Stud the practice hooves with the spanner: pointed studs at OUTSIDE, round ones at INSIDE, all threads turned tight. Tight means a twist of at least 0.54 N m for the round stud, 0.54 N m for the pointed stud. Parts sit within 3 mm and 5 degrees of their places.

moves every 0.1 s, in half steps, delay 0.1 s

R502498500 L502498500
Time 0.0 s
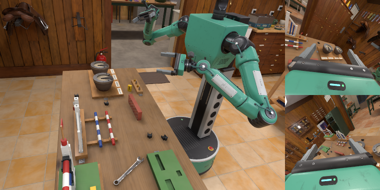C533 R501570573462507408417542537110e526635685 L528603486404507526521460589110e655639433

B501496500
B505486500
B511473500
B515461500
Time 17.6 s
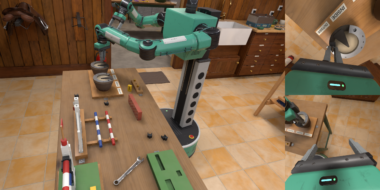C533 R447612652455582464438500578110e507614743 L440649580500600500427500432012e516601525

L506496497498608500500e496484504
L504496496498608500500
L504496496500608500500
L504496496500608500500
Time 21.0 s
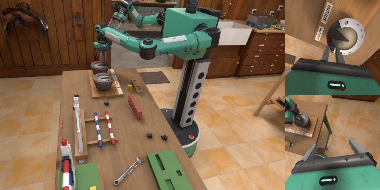C533 R447612652455582464438500578110e507614743 L440649579500600500428501431021e516602525

L502498498500390500500
L502498500500390500500e499506510
L502498500500392500500
L504498500500392500500
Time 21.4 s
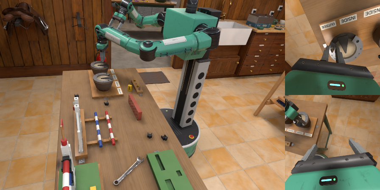C533 R447612652455582464438500578110e507614743 L440649579500600500503500400021e516604526

L504498498500392500500
L502498498500392500500e499508510
L502498500500392500500
L504498498500392500500
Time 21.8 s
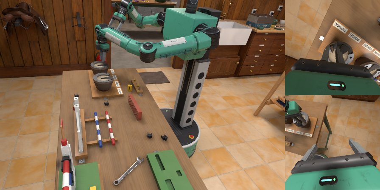C533 R448612652455582464438500578110e507614743 L440649579501600500576500435021e516607527

L504498498500396500500
L504498498500414500500
L504498498498436500500e501504508
L502498498498466502500
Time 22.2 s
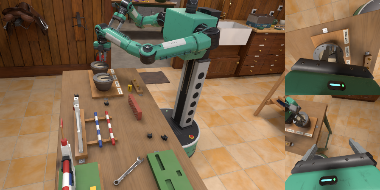C533 R447612652455582464438500578110e507614743 L440649579501600500600499501021e517610529

L502498500500490502500
hold
L502496498500500500479
hold
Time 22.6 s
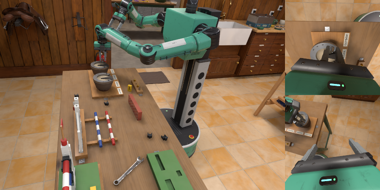C533 R447612652455582464438500578110e507614743 L440649579500600500599500511021e517610529

hold
L504498500
hold
hold
L504498500500546500500
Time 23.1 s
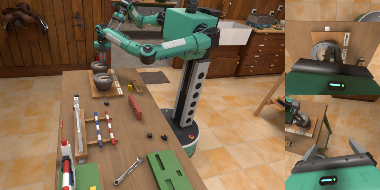C533 R447612652455582464438500578110e507614743 L440649579500600500599500511012e517610529

L504498500500594500500
L504498500502608500500
L504498500502608498500e496480496
L504498500500610498500
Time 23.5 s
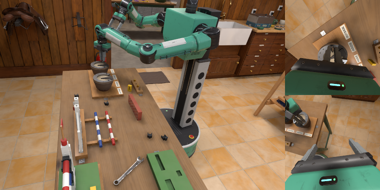C533 R447612652455582464438500578110e507614743 L440649579500600500579500439012e516607527

L506498501500608500500
L506498499500608500500
L506498499500610500500e496482500
L506498499500610500500
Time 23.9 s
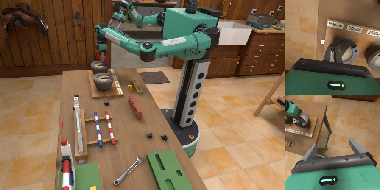C533 R447612652455582464438500578110e507614743 L440649579500600500507500400012e516604525

L506498499500608500500
L506498499498608500500
L506498499498608498500
L506498499500608498500e496484504
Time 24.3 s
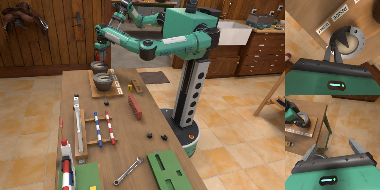C533 R447612652455582464438500578110e507614743 L440649580500600500431500428012e516602525

L504498496500608500500
L504498496500610500500
L504498496500608500500
L504498496500608500500
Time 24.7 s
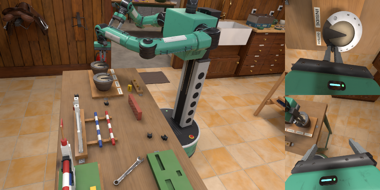C533 R448612652455582464438500578110e507614743 L440649580501600500400501503012e515599524

L504498496500608500500e498484502
L504498496500608500500
L502498496500608500500
L502498496500608500500
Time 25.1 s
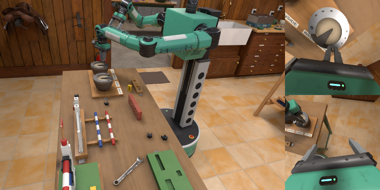C533 R448612652455582464438500578110e507614743 L440650579501600500435501576012e515597524

L502498498500608502500
L502498498500608502500e498488502
L502498498500604500500
L502498498500588500500
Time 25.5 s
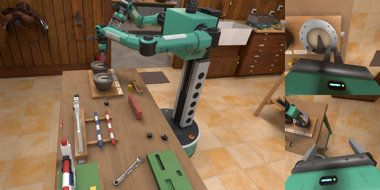C533 R448612652455582464438500578110e507614743 L440650579501600500511500599012e515595524

L502498498500566500510
L502498500502536500509
hold
hold
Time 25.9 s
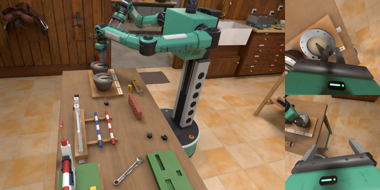C533 R447612652455582464438500578110e507614743 L440650579501600500541499591021e515595524

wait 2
L504498498500454500500
L502498498498408500500e499500508
L502498498498392500500
L502496500500392502500
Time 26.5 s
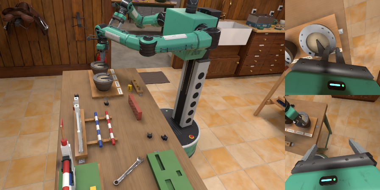C533 R447611652455582464438500578110e507614743 L440650579501600500498500600021e515596524

L504498498500392502500
L504498498500390500500e497504508
L504498498500390500500
L502496498500392500500
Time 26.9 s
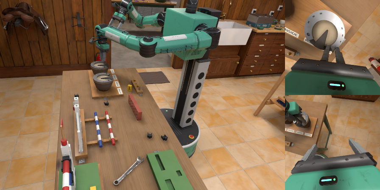C533 R448612652455582464438500578110e507614743 L440650579501600500424500565021e515598524

L502498498500392500500
L504498500500392500500e497506510
L504498500500390500500
L502496498500392500500
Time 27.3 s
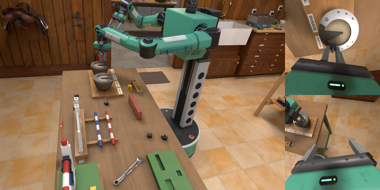C533 R447612652455582464438500578110e507614743 L440649579501600500401501487021e515600524

L504498498500392500500
L504498498500392500500e499506506
L504498500500392500500
L502498498500392500500
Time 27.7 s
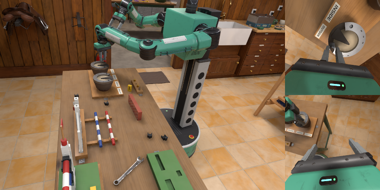C533 R447612652455582464438500578110e507614743 L440649579500600500443500418021e516602525

L502500498500390500500
L502498500500390500500e499506510
L504498500500392500500
L504498500500392500500
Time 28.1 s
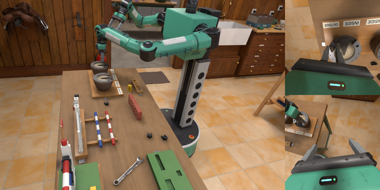C533 R447611652455582464438500578110e507614743 L440649579501600500523500403021e516604526

L504498498500392500500
L502498498500392500500e499508510
L504498500500392500500
L504498500500394500500
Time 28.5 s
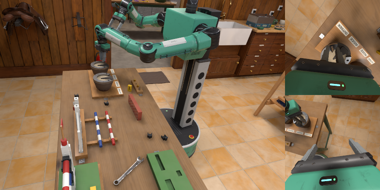C533 R448612652455582464438500578110e507614743 L440650579501600500588499452021e516607527

L502498498500414500500
L502498498500438500500
L504498498498466500500
hold
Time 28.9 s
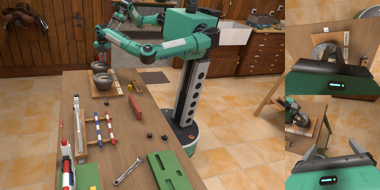C533 R447612652455582464438500578110e507614743 L440650579501600500600499508021e517610529

hold
L502498498500500502479
hold
hold
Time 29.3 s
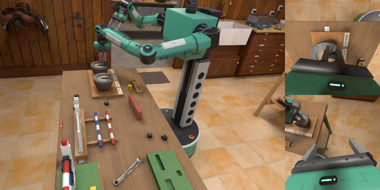C533 R447612652455582464438500578110e507614743 L440649579500600500599500510013e517610529

hold
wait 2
L504498500502546500500
L504498500502594500500e494480495
L504498500500608500500
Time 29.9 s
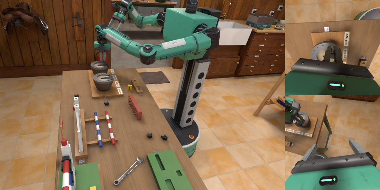C533 R447612652455582464438500578110e507614743 L440649579500600500600500496012e517610528

L504498498500608500500
L504498498500608500500
L504498498500608500500
L506498499500608500500e494480499
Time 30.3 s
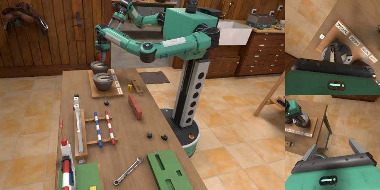C533 R447612652455582464438500578110e507614743 L440650579500600500556500417012e516606526

L506498499500608500500
L506498499498610500500
L506498499498610500500
L506498499500608498500
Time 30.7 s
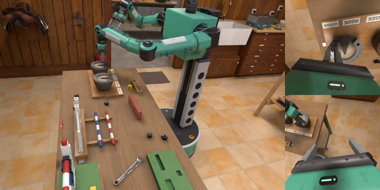C533 R447612652455582464438500578110e507614743 L440650579500600500475500403012e516603525

L506498499500608498500e496482504
L504498498500610500500
L504498496500610500500
L504498496498608500500
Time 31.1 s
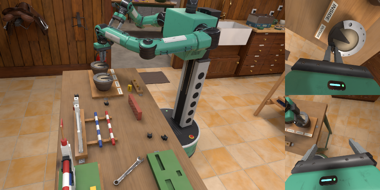C533 R448612652455582464438500578110e507614743 L440650579501600501411501454012e515600524

L504498496498608500500
L504498496500608500500
L504498496500608500500e498488502
L504498496500608500500
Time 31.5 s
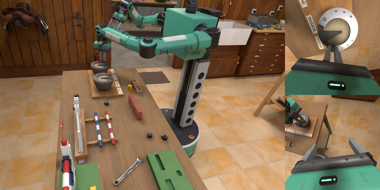C533 R447612652455582464438500578110e507614743 L440650579501600500403501525012e515599524

L502498498500608500500
L502498498500608500500
L502498498500608500500e500490504
L502498498500608500500
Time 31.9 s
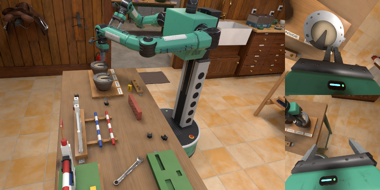C533 R448611652455582464438500578110e507614743 L440650579501600500462501593012e515596524

L502498498502606500500
L502498498502586500500
L502498498500562502510
L502498500500534502509
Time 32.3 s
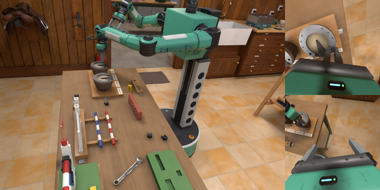C533 R448612652455582464438500578110e507614743 L440650579501600500532500595012e515596524

hold
L502498500500502500500
hold
hold
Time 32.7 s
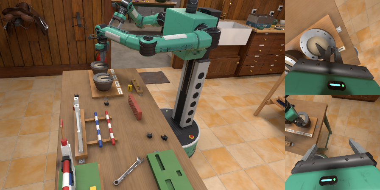C533 R448611652455582464438500578110e507614743 L440650579501600500542500591017e515596524

hold
hold
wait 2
L504496498
hold
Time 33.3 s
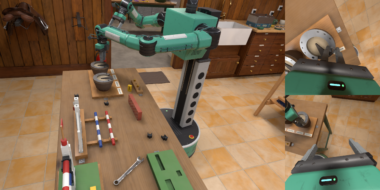C533 R447612652455582464438500578110e507614743 L440650579501600500542500591021e515596524

hold
L504498498
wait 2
L502498498500454500500e500494504
L502498498500406500500
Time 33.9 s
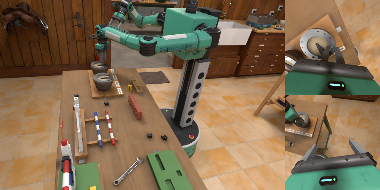C533 R448612652455582464438500578110e507614743 L440650579501600500528500596021e515595524

L504498500500392500500
L504498500500392500500
L502498498500392502500e500506504
L504498498500392502500
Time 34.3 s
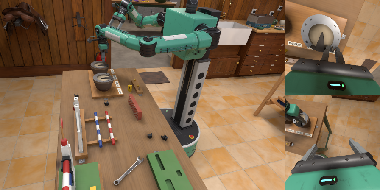C533 R447612652455582464438500578110e507614743 L440650579501600500457500590021e515597524

L504498498500392500500
L502498500500392500500e499506510
L502498500500392500500
L504498498500392500500
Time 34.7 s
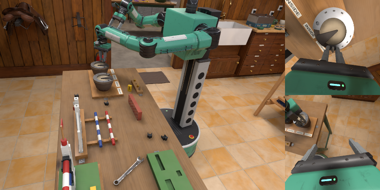C533 R447611652455582464438500578110e507614743 L440650579501600500402500519021e515599524

L504498498500390500500e499508506
L502496498500390500500
L502496498500392500500
L504498500500392500500
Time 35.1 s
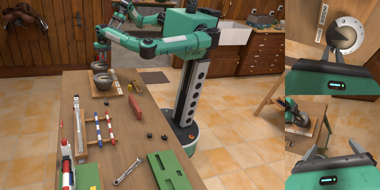C533 R448612652455582464438500578110e507614743 L440650579501600500420501440021e516601524

L504500500500392500500e499506508
L504500498500392500500
L502498498500390500500
L502498498500392500500
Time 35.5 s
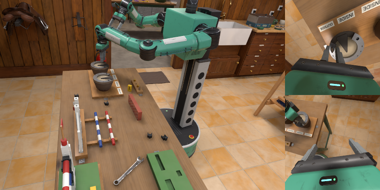C533 R448612652455582464438500578110e507614743 L440650579501600500492500400021e516603525

L504496498500392500500e499508508
L504498500500390500500
L502498500500392500500
L504498500500392500500
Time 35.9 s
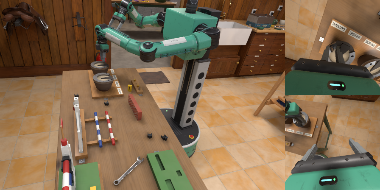C533 R448612652455582464438500578110e507614743 L440650579501600500568500427021e516606526

L504498498500392500500e499510510
L504498498500396500500
L502498498498414500500
L502498500500436500500
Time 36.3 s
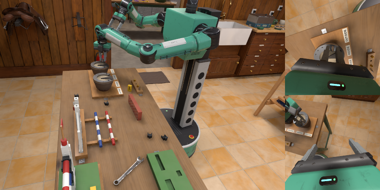C533 R448612652455582464438500578110e507614743 L440650579501600500600499494021e516609528

L502498498500466502500
hold
hold
L504498498500500500479
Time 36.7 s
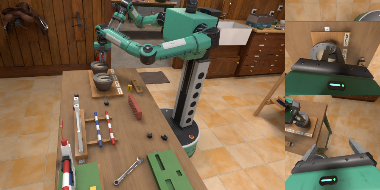C533 R448612652455582464438500578110e507614743 L440650579500600500600500509021e517610528

hold
hold
hold
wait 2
L504498500500546500500
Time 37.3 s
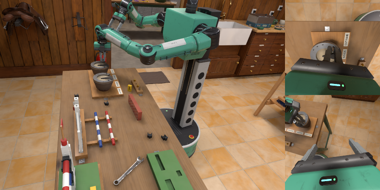C533 R447612652455582464438500578110e507614743 L440650579500600500600500510012e517610528

L504498500500594500500e494478497
L506498501500608500500
L506498501500610500500
L506498501500612498500
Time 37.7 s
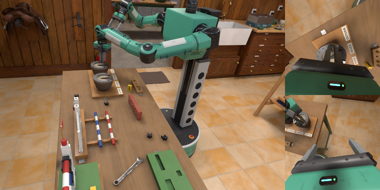C533 R447612652455582464438500578110e507614743 L440650579500600500585500447012e516607526

L508498501500610498500
L508498499500610498500e496482500
L508498499500612498500e496480500
L508498499498610500500
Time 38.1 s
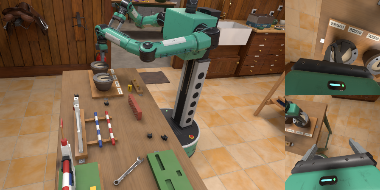C533 R447612652455582464438500578110e507614743 L439650579500600500517500402012e516603525

L508498499498610500500
L508496497500610498500
L508496497498610498500
L508496497498610498500e495482506
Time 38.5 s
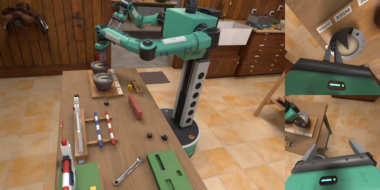C533 R447612652455582464438500578110e507614743 L439650580500600501439500421012e516602524

L507496495498610498500e498482504
L507496495500610500500
L507496495498610500500
L507498495498610500500
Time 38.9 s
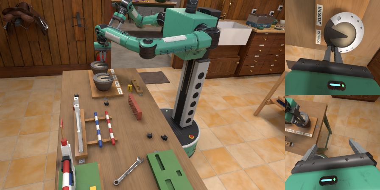C533 R447612652455582464438500578110e507614743 L440650580500600501400500492012e515599524

L505498494498610500500e498486504
L505498494498610500500
L505498494500610500500
L503498494500610500500
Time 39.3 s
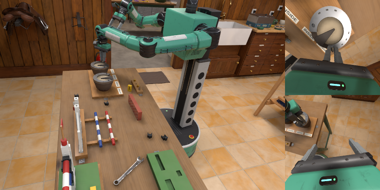C533 R448612652455582464438500578110e507614743 L440650580500600500428500569012e515598523

L502498496498610500500e497490508
L502498496498610500500
L502496496500606500500
L502496498500586500500
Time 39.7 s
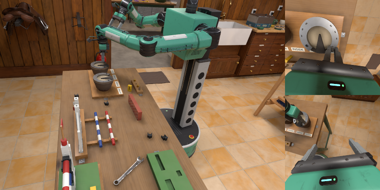C533 R448612652455582464438500578110e507614743 L440650579501600500503500600012e515596523

L502496498500562500510e497488506
L502496498500534502509
hold
L504498500500502500500
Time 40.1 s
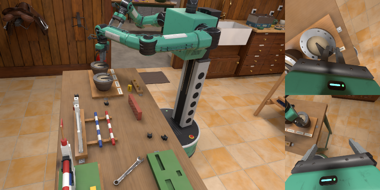C533 R447612652455582464438500578110e507614743 L440650579500600500541500591021e515595523

hold
hold
L502498498
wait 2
L504498500500454500500
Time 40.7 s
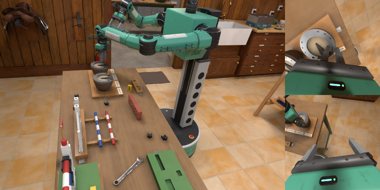C533 R447612652455582464438500578110e507614743 L440650579501600500542500591021e515595523

L504498500500406500500
L502498498500392500500
L502498498500392500500e502506504
L504498498500392502500
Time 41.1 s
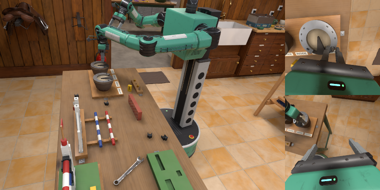C533 R447612652455582464438500578110e507614743 L440650579501600500477500597021e515596524

L504498498500392502500
L504498500500392500500e499506508
L502498498500392500500
L502498498500390500500
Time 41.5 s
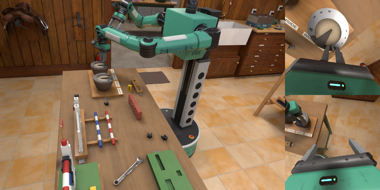C533 R447611652455582464438500578110e507614743 L440650579500600500412500548021e515598524

L504498498500390500500e499506506
L504498500500392500500
L502498500500392500500
L502498498500392500500
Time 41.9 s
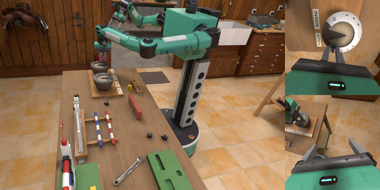C533 R448612652455582464438500578110e507614743 L440650579500600500406500467021e515600524

L502498498500394500500e499506508
L504498498500414500500
L504498500500438500500
L504498500500466500500
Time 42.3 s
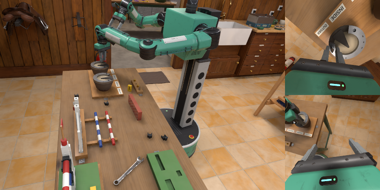C533 R447612652455582464438500578110e507614743 L440650579501600500450500413021e516602525

hold
hold
L502498498500500500479
hold
